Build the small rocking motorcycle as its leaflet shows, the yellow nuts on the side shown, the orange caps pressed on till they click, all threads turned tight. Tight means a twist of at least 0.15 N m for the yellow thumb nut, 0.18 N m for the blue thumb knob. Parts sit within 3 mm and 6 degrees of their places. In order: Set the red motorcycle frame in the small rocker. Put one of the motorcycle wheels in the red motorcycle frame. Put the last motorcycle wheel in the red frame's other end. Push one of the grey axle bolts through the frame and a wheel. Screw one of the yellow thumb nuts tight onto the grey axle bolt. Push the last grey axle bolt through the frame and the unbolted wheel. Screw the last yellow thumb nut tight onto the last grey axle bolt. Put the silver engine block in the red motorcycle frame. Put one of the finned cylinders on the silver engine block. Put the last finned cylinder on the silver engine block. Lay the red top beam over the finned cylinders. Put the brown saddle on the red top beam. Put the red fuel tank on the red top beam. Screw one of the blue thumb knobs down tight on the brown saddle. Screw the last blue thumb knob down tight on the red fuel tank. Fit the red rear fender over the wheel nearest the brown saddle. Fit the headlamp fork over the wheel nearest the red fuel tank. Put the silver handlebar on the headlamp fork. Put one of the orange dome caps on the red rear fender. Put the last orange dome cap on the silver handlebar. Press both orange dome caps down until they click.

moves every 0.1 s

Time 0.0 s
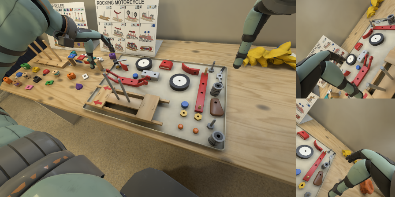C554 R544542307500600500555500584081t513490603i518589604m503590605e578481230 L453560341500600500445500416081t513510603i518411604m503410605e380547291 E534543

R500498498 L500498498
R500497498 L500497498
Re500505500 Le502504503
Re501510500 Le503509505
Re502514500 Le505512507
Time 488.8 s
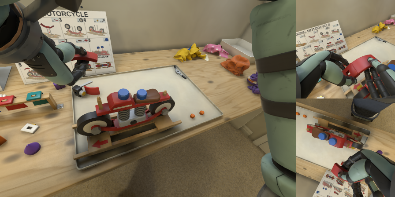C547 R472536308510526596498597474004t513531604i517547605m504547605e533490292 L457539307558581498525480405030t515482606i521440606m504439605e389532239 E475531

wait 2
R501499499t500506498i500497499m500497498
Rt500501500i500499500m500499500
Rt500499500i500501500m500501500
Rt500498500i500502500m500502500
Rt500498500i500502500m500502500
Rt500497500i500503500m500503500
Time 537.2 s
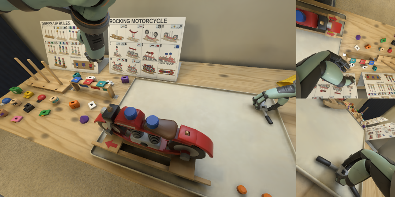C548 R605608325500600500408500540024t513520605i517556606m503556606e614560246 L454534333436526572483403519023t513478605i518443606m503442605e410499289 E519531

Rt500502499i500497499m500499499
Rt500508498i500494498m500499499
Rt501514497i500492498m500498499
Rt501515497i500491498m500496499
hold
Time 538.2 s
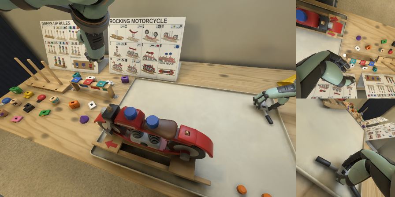C548 R605607325500600500408500540021t513521604i517554606m503555605e614559246 L454534333434528570480404520023t513478605i518443606m503442605e410499289 E519531

R497480498 L498500499496488490500
R494469498 L497500499495484486500
R487459497 L497500500494481484500
R478453495 L496501500494479482500
R472450494 L495501500494478482500
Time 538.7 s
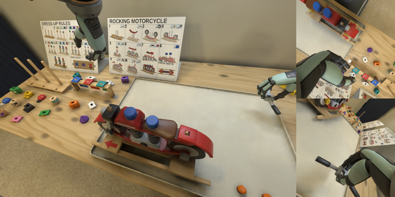C548 R598587324500600501408500540021t513521604i517554606m503555605e616552244 L452536332427555541447417517023t513478605i518443606m503442605e409499289 E519531

R468448493e501475500 L495501500493478482500
R466448493e498474502 L495502500493478482500
R465449493 L494502500493479482500
R463453492 L494501500493479482500
R460460491500499501500 L494502500493478482500
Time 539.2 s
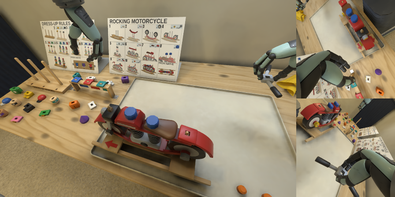C548 R579561320500600501408500540021t513521604i517554605m503555605e616538244 L451539332442581502419442498023t513478605i518443606m503442605e403503287 E519531

R454472490 L494502500494478482500
R447484490 L494502499494478482500
R443491489500499501500 L494502499493478482500
R441494488 L494503499493478482500e481524497
R440496488 L493503499493479482500e479528495
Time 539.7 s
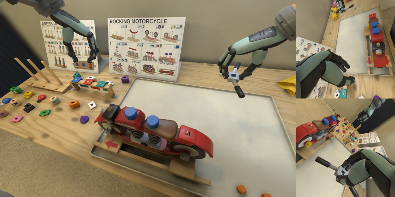C548 R548554315500600501408500539021t513521604i517554605m503555605e611533250 L449541331479594473411470466023t513478605i518443606m503442605e392512284 E519531

R440496488500499501500 L492503498493479482500e480522489
R441496488e478492520 L493503498493478482500e481517485
R442496488e475490520 L494503498494478483500e482514482
R447496489 L495503497494480484500e484508480
R452497490501499502500 L496503497494483485500
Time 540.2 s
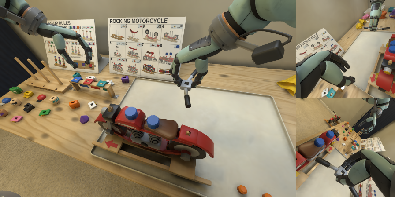C548 R517553309500600500408500538021t513521604i517554605m503555605e599527261 L447544330523589461424491435023t513478605i518443606m503442605e382521274 E519531

R452496490 L496502497495483485500
R447497489 L495504497495482485500
R443496489 L495503497495484487500e490509482
R441496489500499501500 L497501497496489491500e494508489
R442497488 L499500498498494495500
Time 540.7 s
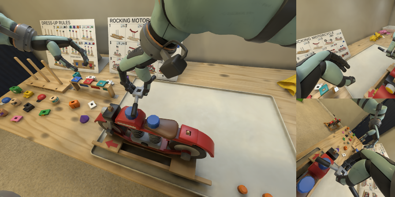C548 R489551304499600500407499537021t513521604i517554605m503555605e579521270 L445545329551578464443499418023t513478605i518443606m503442605e375525262 E519531

R447498489 L501499499499497498500
R456501491
R470506493 L501498498
R484508496
R494507498
